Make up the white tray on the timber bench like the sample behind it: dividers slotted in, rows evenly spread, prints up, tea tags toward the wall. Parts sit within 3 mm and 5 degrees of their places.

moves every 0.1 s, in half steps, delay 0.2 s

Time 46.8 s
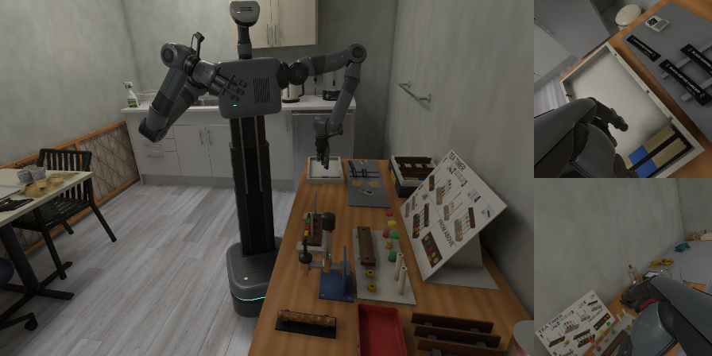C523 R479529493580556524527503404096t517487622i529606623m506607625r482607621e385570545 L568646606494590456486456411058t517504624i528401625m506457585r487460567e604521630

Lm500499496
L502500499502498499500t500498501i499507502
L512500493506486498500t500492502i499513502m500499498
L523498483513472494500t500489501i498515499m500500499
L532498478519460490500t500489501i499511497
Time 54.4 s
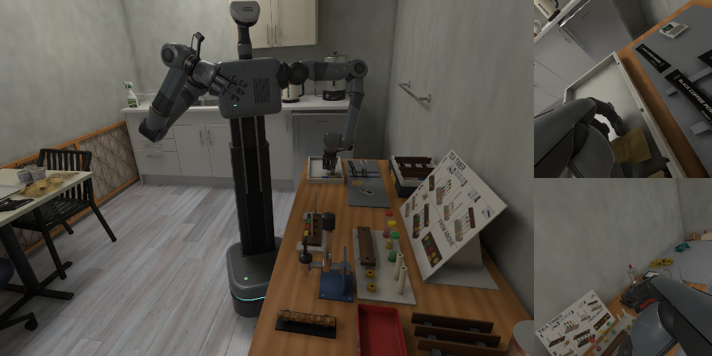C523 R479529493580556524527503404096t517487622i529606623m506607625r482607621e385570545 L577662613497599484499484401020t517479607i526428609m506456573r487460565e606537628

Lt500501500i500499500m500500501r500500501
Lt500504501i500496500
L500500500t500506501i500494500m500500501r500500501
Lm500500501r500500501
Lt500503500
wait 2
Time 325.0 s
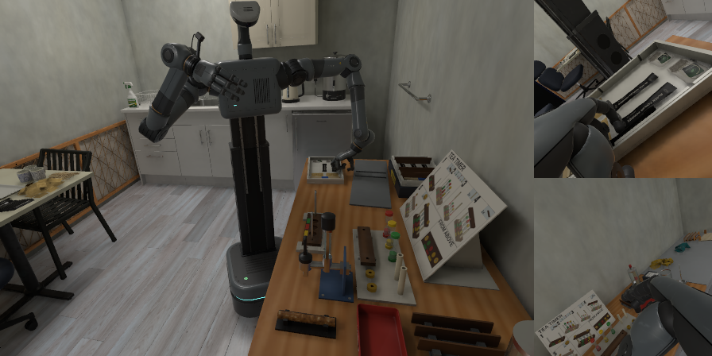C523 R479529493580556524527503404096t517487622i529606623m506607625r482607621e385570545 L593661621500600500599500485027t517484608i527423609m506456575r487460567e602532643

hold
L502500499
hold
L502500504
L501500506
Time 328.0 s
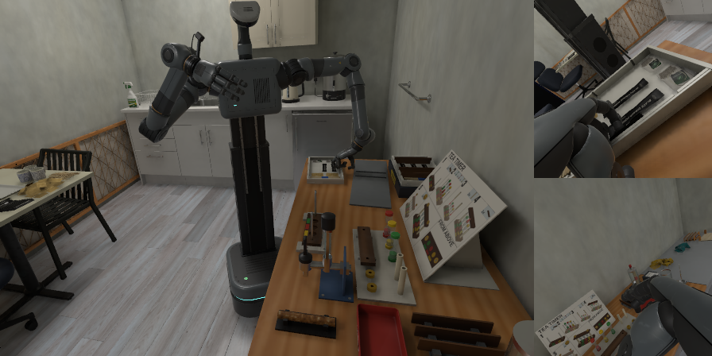C523 R479529493580556524527503404096t517487622i529606623m506607625r482607621e385570545 L595661625500600500599500485027t517484608i527423609m506456575r487460567e602531644

L497500493
L497500488
L498500486
L499500487
L499500494
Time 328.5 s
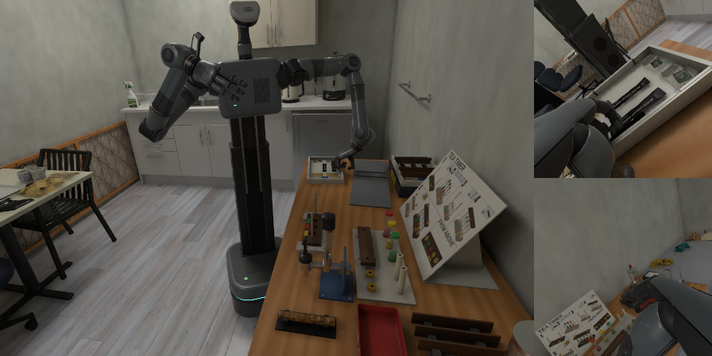C523 R479529493580556524527503404096t517487622i529606623m506607625r482607621e385570545 L595661624500600500599500484027t517484608i527423609m506456575r487460567e602532644

hold
L502500499
L503500501
L502500504
L501500508
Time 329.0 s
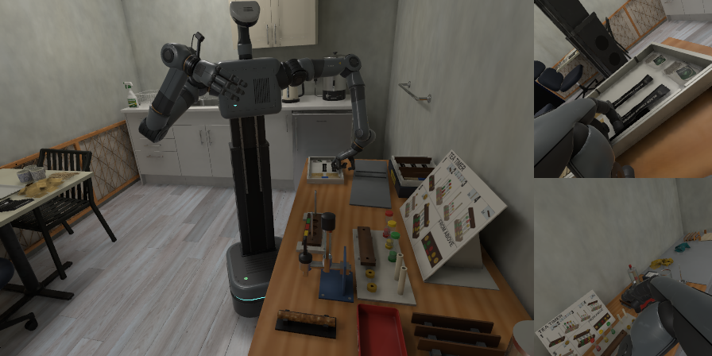C523 R479529493580556524527503404096t517487622i529606623m506607625r482607621e385570545 L595661622500600500599500484027t517484608i527423609m506456575r487460567e602532644

L502500510
L503500512
L503500512
L501500508
hold
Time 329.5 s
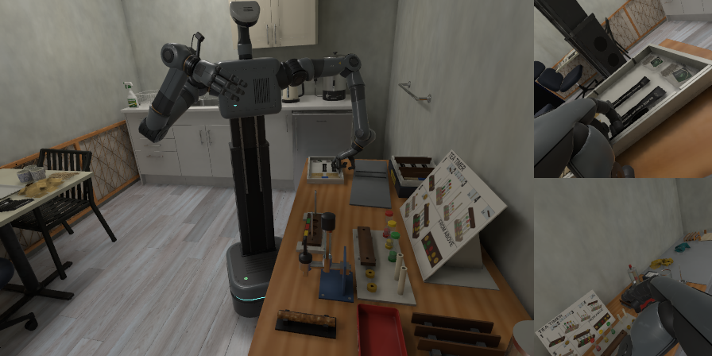C523 R479529493580556524527503404096t517487622i529606623m506607625r482607621e385570545 L596661625500600500599500485027t517484608i527423609m506456575r487460567e602531644

hold
hold
L501498506
L500498511
L502500514
L503500516
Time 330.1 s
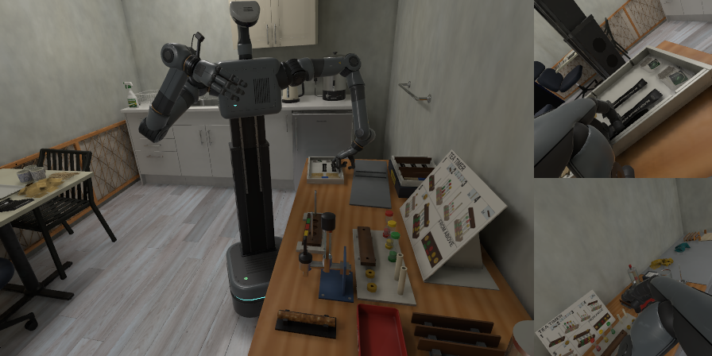C523 R479529493580556524527503404096t517487622i529606623m506607625r482607621e385570545 L596661627500600500599500485027t517484608i527423609m506456575r487460567e602531644

L503500518
L504500520
L502500521
L502500519
L502500514
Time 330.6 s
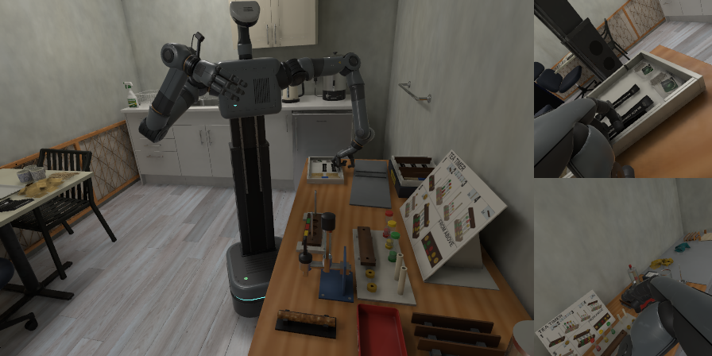C523 R479529493580556524527503404096t517487622i529606623m506607625r482607621e385570545 L597661631500600499599500485027t517484608i527423609m506456575r487460567e602530645

L502500510
L501500506
L498500501
L497498497
L498494494
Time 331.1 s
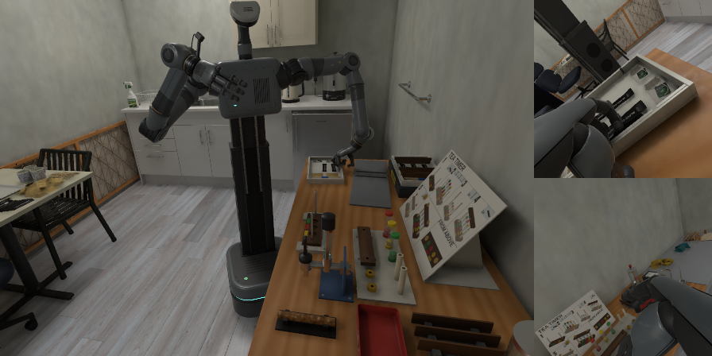C523 R479529493580556524527503404096t517487622i529606623m506607625r482607621e385570545 L597661634500600500599500485027t517484608i527423609m506456575r487460567e601530645

hold
L499496498
L500498500
L502498499
L502500499
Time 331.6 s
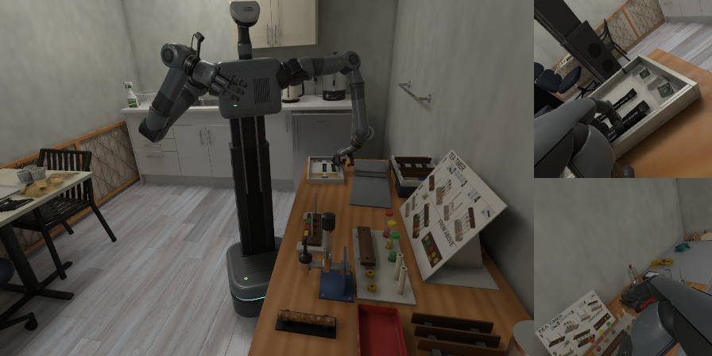C523 R479529493580556524527503404096t517487622i529606623m506607625r482607621e385570545 L597660633500600500599500485027t517484608i527423609m506456575r487460567e602529644

L502500499
L500498500
L500496500
L500496500
L502496499
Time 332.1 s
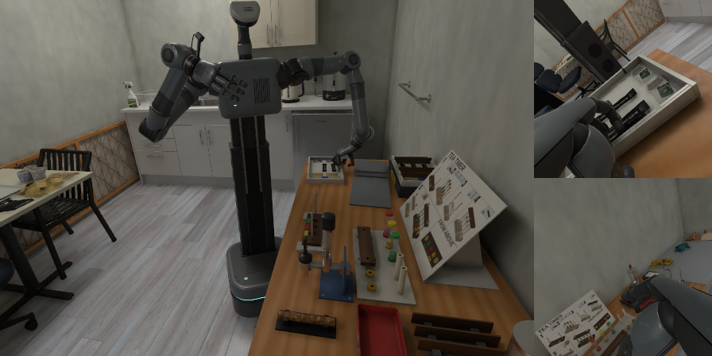C523 R479529493580556524527503404096t517487622i529606623m506607625r482607621e385570545 L597660633500600500599500485027t517484608i527423609m506456575r487460567e602528644

L502496499
L502496499
L502496499
hold
hold
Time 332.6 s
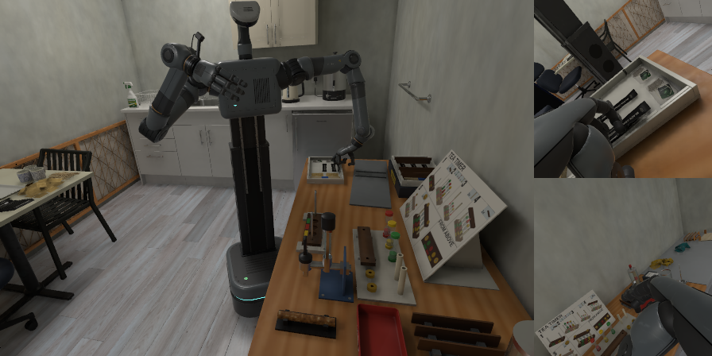C523 R479529493580556524527503404096t517487622i529606623m506607625r482607621e385570545 L597659633500600500599500485027t517484608i527423609m506456575r487460567e602527644

hold
hold
hold
hold
L499498498
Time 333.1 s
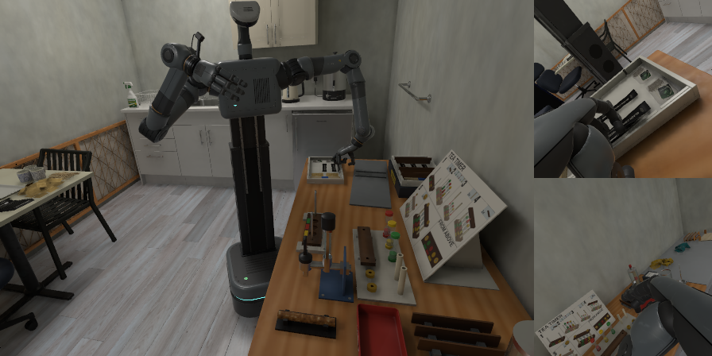C523 R479529493580556524527503404096t517487622i529606623m506607625r482607621e385570545 L597659633500600500599500485027t517484608i527423609m506456575r487460567e602527644

L498498494
L495498493
L497498493
L498498490
L498498490
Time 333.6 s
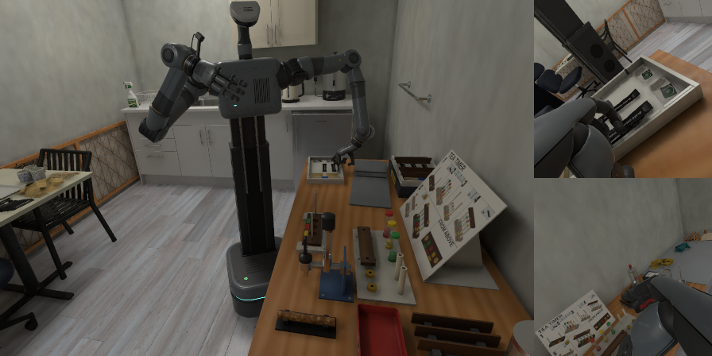C523 R479529493580556524527503404096t517487622i529606623m506607625r482607621e385570545 L597658631500600500599500485027t517484608i527423609m506456575r487460567e602527643

L499498492
hold
hold
hold
hold
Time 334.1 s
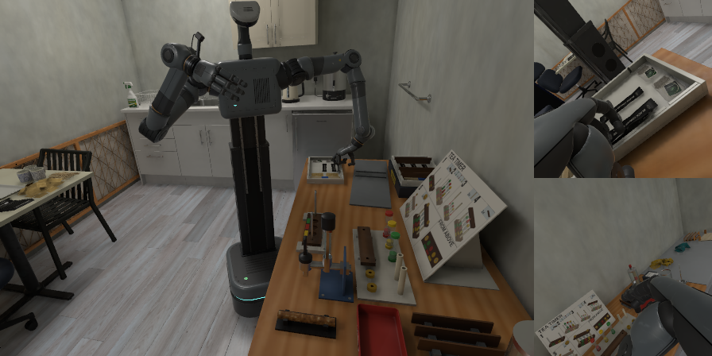C523 R479529493580556524527503404096t517487622i529606623m506607625r482607621e385570545 L597658630500600500599500485027t517484608i527423609m506456575r487460567e602527643

L501502506
L501502513
L502502514
L503502512
L502504506
L501506502
L500506500
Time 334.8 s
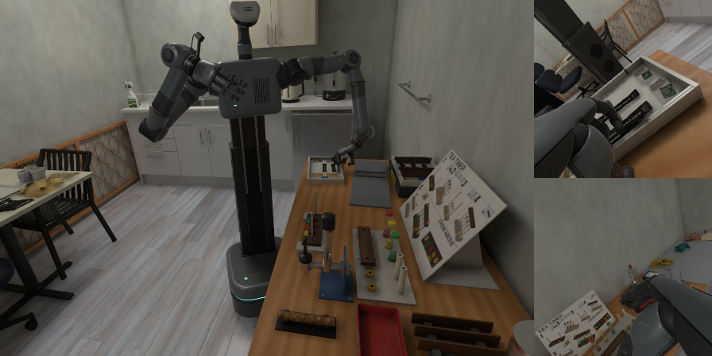C523 R479529493580556524527503404096t517487622i529606623m506607625r482607621e385570545 L597659633500600500599500485027t517484608i527423609m506456575r487460567e602527644

L500506500
L500504500
L500504500
L500506500
L498506501
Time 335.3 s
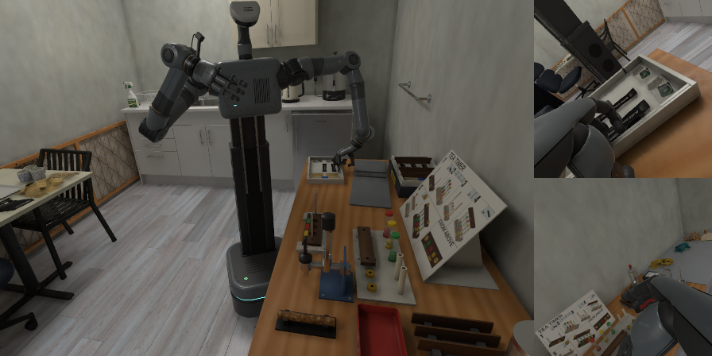C523 R479529493580556524527503404096t517487622i529606623m506607625r482607621e385570545 L597660633500600500599500485027t517484608i527423609m506456575r487460567e602529645

L498506501
hold
L500504500
hold
hold
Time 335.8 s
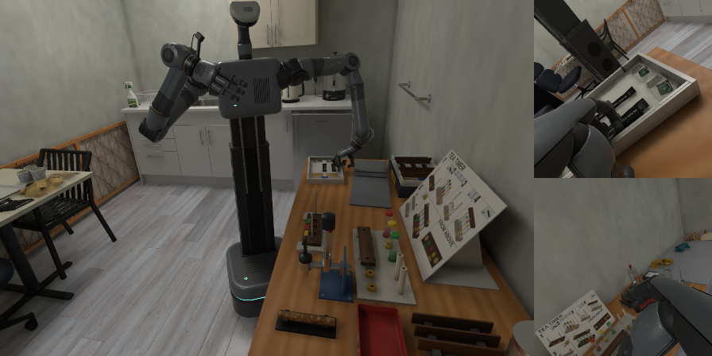C523 R479529493580556524527503404096t517487622i529606623m506607625r482607621e385570545 L597662633500600500599500485027t517484608i527423609m506456575r487460567e601530646

hold
hold
L492494491
L484490478
L482492453
L485496428
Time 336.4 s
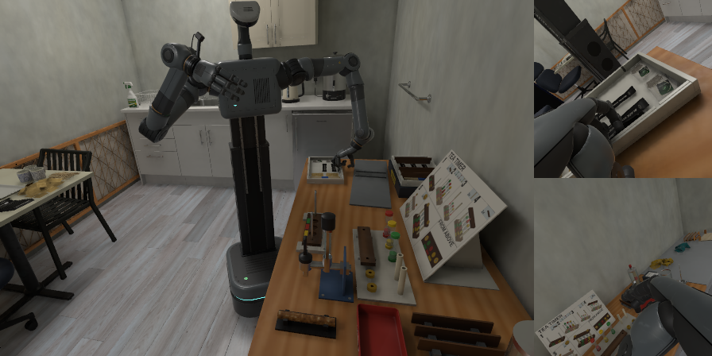C523 R479529493580556524527503404096t517487622i529606623m506607625r482607621e385570545 L596661631500600500599500485027t517484608i527423609m506456575r487460567e602529645

L486498421
L493500427
L500506454e504522494
L509510481
L509508501
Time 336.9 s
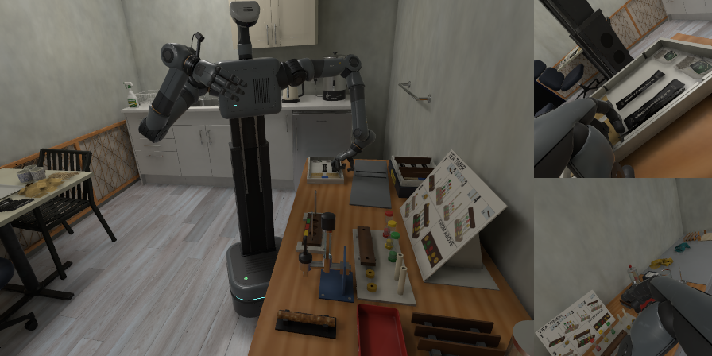C523 R479529493580556524527503404096t517487622i529606623m506607625r482607621e385570545 L593661613500600500599500484027t517484608i527423609m506456575r487460567e603534643

L505504511
L503500516
L502498514
L502500514
L501500513
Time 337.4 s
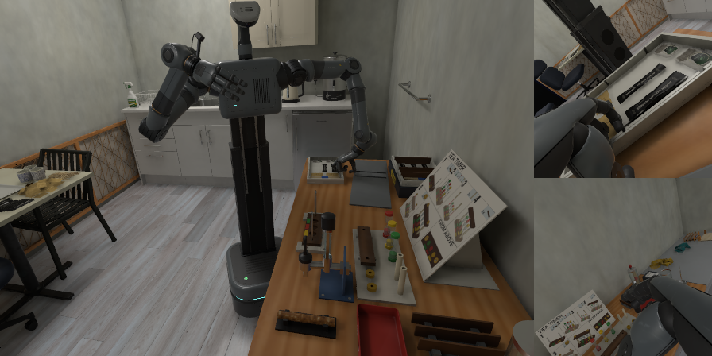C523 R479529493580556524527503404096t517487622i529606623m506607625r482607621e385570544 L594662615500600500599500485027t517484608i527423609m506456575r487460567e602535643

L502500514
L501500513
L501500508
hold
hold
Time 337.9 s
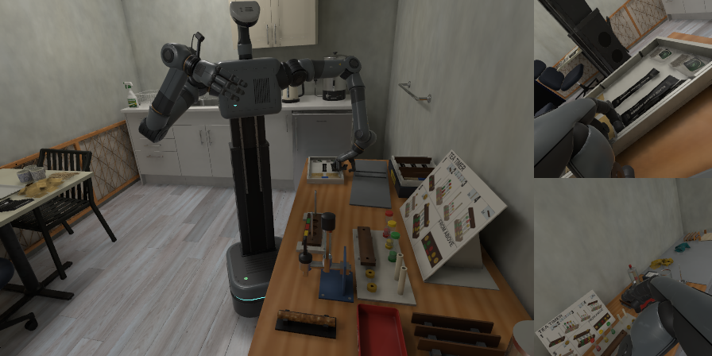C523 R479529493580556524527503404096t517487622i529606623m506607625r482607621e385570544 L595662618500600500599500485027t517484608i527423609m506456575r487460567e602534644

hold
L498486496t500498500i500502500
L495472493500502500500t501496499i500504499m500500498r500500498
L491464499500510500500t500498500i500501500m500501500r500500499
L486464508500520500500t500501500m500500501r500500501
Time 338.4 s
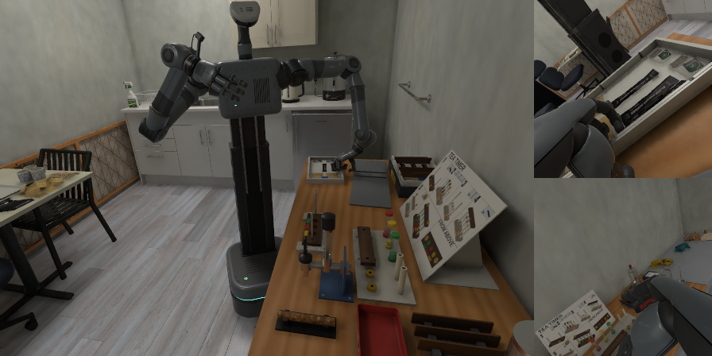C523 R479529493580556524527503404096t517487622i529606623m506607625r482607621e385570544 L595660618500600500599500484026t517483608i527424609m506456575r487460567e603531642

L481476517500530500500r500500501
L479492518500536500500t500501500
L478500520500538500500
L480502519500538500500
L480502519500538500500
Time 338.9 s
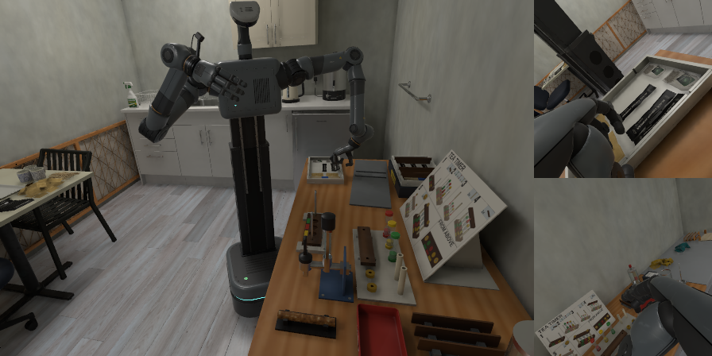C523 R479529493580555524527503404096t517487622i529606623m506607625r482607621e385570545 L590654621500600499592500461025t517482608i527425609m506456575r487460567e603524638

L477500518500538500500
L476500519502538499500
L478500520502538499500
L478502520500538500500
L478502520500538500500
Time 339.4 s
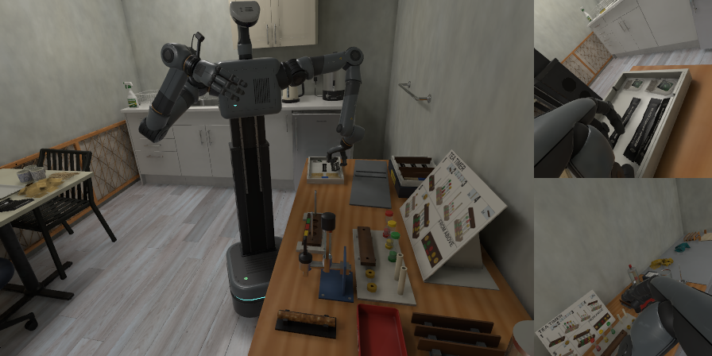C523 R479529493580556524527503404096t517487622i529606623m506607625r482607621e385570544 L584654627500600500570500429025t517482608i527425609m506456575r487460567e603524639

L477502518500538500500
L477500518500538500500
L478500520499536498500
L478500520499536498500
L478502520500538500500
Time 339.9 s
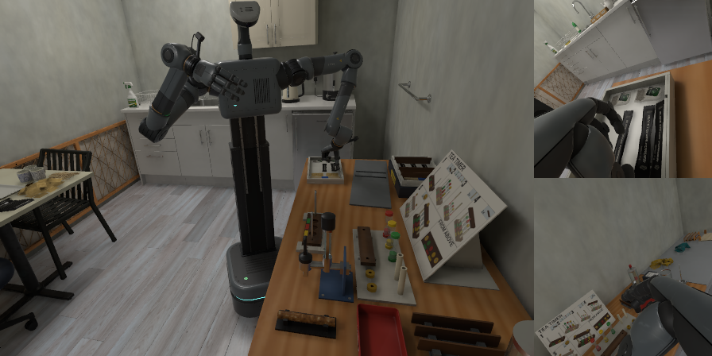C523 R479529493580556524527503404096t517487622i529606623m506607625r482607621e385570544 L578655632499600500541500409025t517482608i527425609m506456575r487460567e603527641

L478502520502538499500
L478500520500538500500
L479502518500536500500
L484512513500528500500
L489520509499518498500
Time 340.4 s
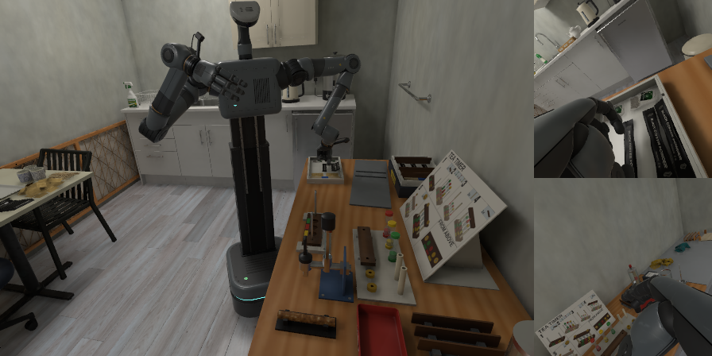C523 R479529493580556524527503404096t517487622i529606623m506607625r482607621e385570544 L573655637499600500510500400025t517482608i527425609m506456575r487460567e601532646

L494516507
L498506501500502500500
hold
L502500499
L503502501
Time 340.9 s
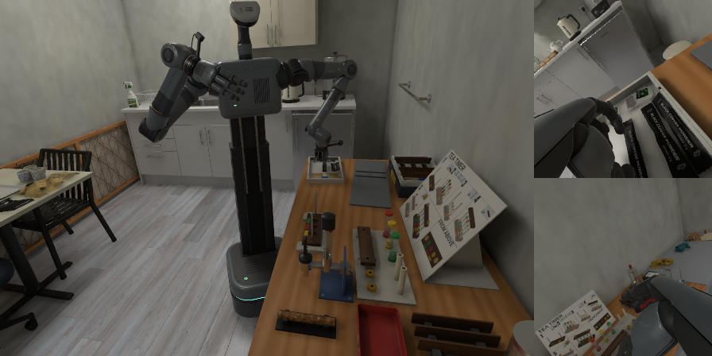C523 R479529493580556524527503404096t517487622i529606623m506607625r482607621e385570544 L570658639499600500498500400025t517482608i527425609m506456575r487460567e600537649

L503514503
L505524502501500497500
L505524502
L503516501
L500508500
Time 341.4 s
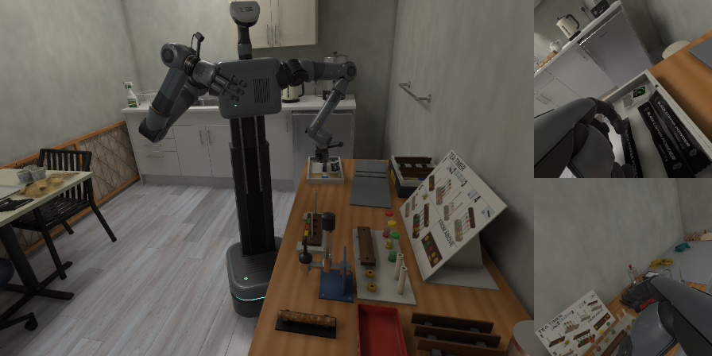C523 R479529493580556524527503404096t517487622i529606623m506607625r482607621e385570544 L572661639500600500498500400025t517482608i527425609m506456575r487460567e599541651

hold
hold
hold
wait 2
Lt500501500
hold
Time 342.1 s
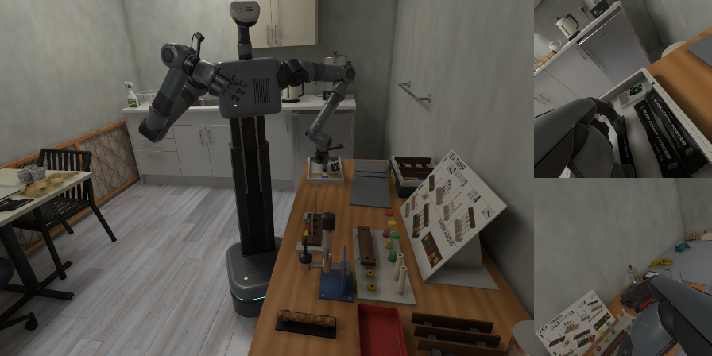C523 R479529493580556524527503404096t517487622i529606623m506607625r482607621e385570545 L572663639501600501498501400026t517483607i527425609m506456575r487460567e599542651

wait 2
L496502500
L486502502
L477502503498498501500
L474502505
L474502505500498500500
L474502505500496500500t499500500i500499501
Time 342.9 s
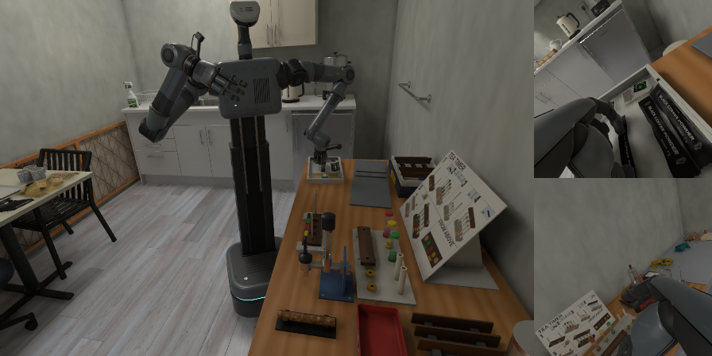C523 R479529493580556524527503404096t517487622i529606623m506607625r482607621e385570545 L568663639501600500499500400026t517483607i527425608m506456575r487460567e598544652

L473502503
L474502505
L474502505500498500500
L474502505
L479502502i500499502
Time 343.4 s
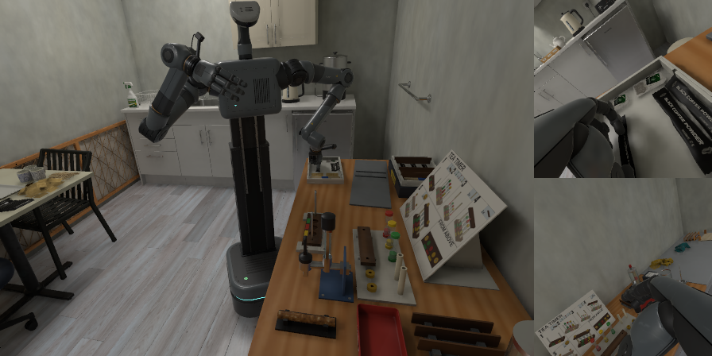C523 R479529493580556524527503404096t517487622i529606623m506607625r482607621e385570544 L561663640501600500501500400025t517483607i527425609m506456575r487460567e596547654

hold
L496502502t500499500
Li500498501
hold
hold
Lt500501500
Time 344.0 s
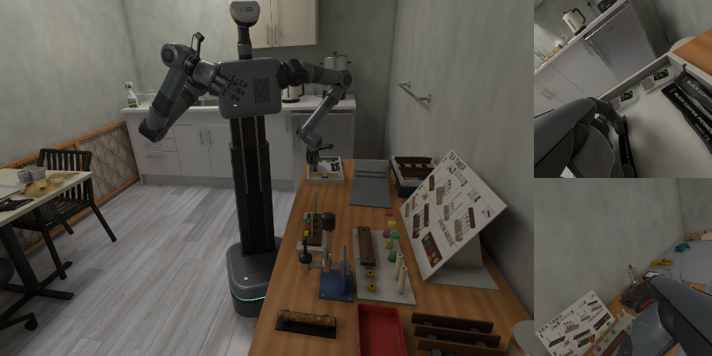C523 R479529493580556524527503404096t517487622i529606623m506607625r482607621e385570545 L559663641501600501501501400025t517482607i527425609m506456575r487460567e596549655

hold
hold
Li500498501
hold
hold
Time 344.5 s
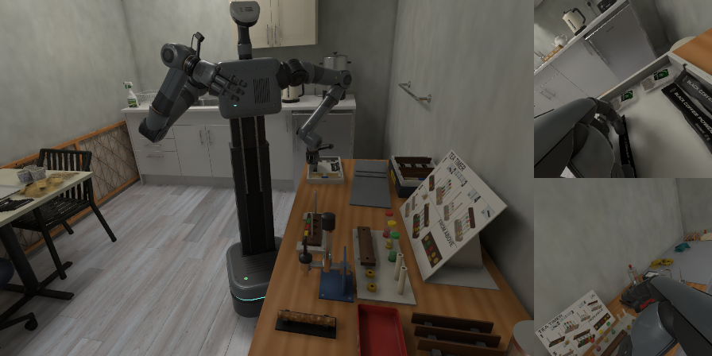C523 R479529493580556524527503404096t517487622i529606623m506607625r482607621e385570544 L559663641501600501501501400025t517483607i527425609m506456575r487460567e596549655

L499502503498498501500
Li500498501
L499502503
L499502503
hold
L499502503
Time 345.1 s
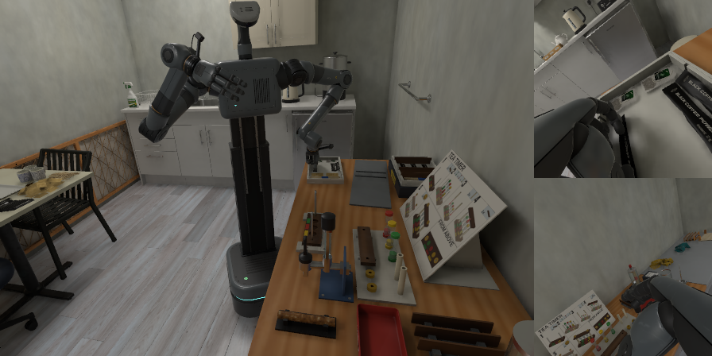C523 R479529493580556524527503404096t517487622i529606623m506607625r482607621e385570544 L559663641501600500502500400026t517483607i527425609m506456575r487460567e596548655

hold
L499502503
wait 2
L499494503
L499482503
L500474500i500500499
L500476500i500501499
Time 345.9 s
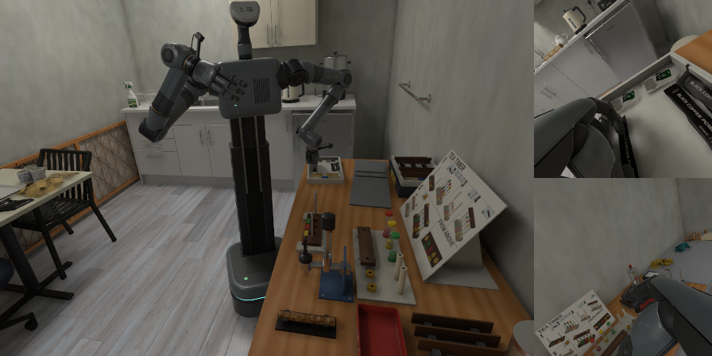C523 R479529493580556524527503404096t517487622i529606623m506607625r482607621e385570544 L558661641501600500502500400026t517483607i527423610m506456575r487460567e596547655

L500484500
Li500501500
hold
hold
L527500497
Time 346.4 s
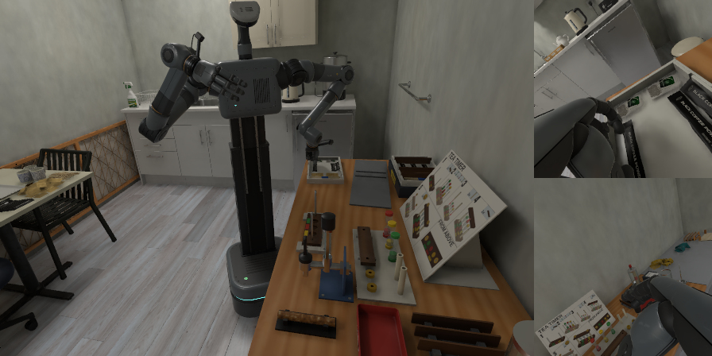C523 R479529493580556524527503404096t517487622i529606623m506607625r482607621e385570544 L558657641501600500502500400026t517483607i527425609m506456575r487460567e597543654

L556500493e512468482
L577500491501500502500
L586500492
L585502490501502502500
L571508494
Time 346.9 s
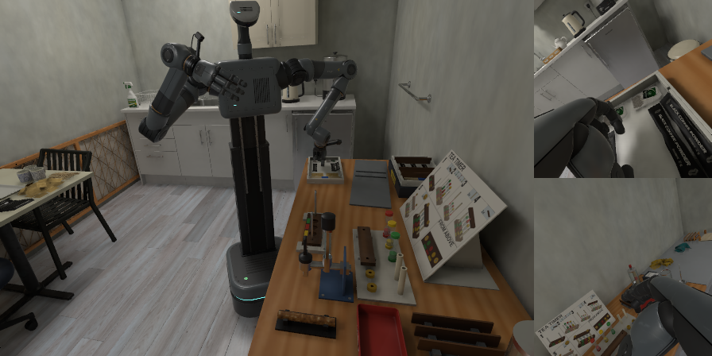C523 R479529493580556524527503404096t517487622i529606623m506607625r482607621e385570545 L573657640500600500502500400026t517483607i527425609m506456575r487460567e601535648

L542518497
L515526500
L503522501
L500514500
hold
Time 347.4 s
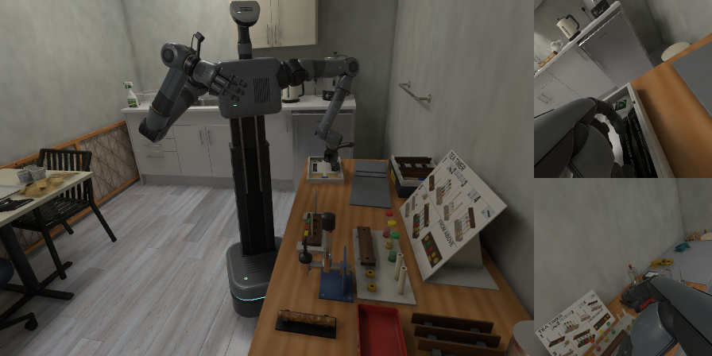C523 R479529493580556524527503404096t517487622i529606623m506607625r482607621e385570545 L583662639499600500501500400026t517483607i527425609m506456575r487460567e601536647

hold
hold
hold
hold
L498500501
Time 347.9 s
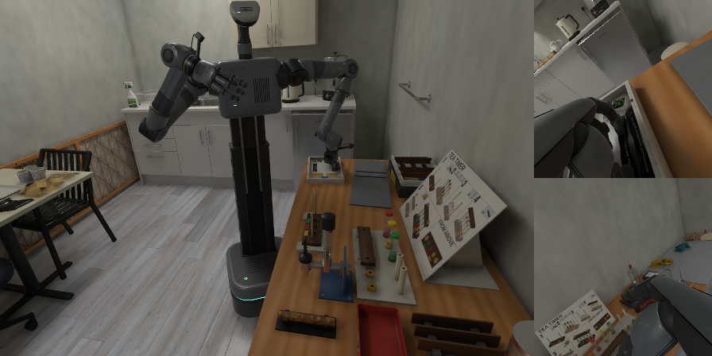C523 R479529493580556524527503404096t517487622i529606623m506607625r482607621e385570545 L583663639499600501501501400026t517483607i527425609m506456575r487460567e601537648

L487500501
L474502500
L468500501500502500500
L468500501
L470502502
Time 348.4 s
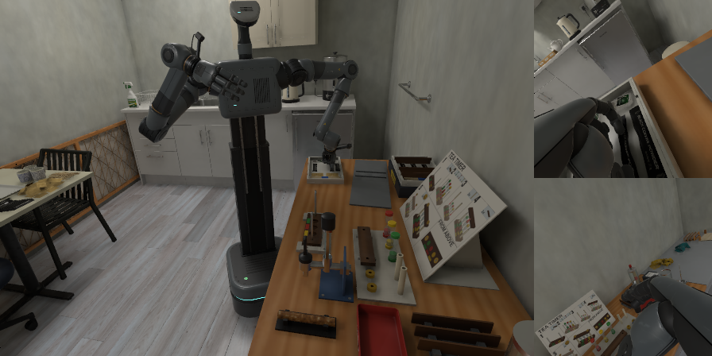C523 R479529493580556524527503404096t517487622i529606623m506607625r482607621e385570545 L578663639500600501500501400026t517483607i527425609m506456575r487460567e600538649

L470500502500502500500
L472500501
L477500501
L485500500
hold
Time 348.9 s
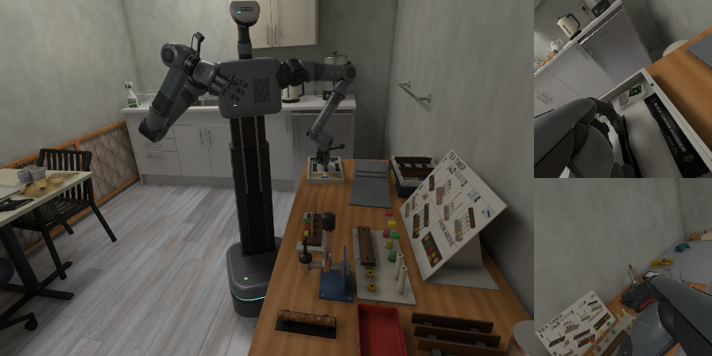C523 R479529493580556524527503404096t517487622i529606623m506607625r482607621e385570545 L571663639500600501499501400026t517483607i527425609m506456575r487460567e599542651

hold
hold
L500500500500504500500
L500500500500508500500
L498502501500508500500
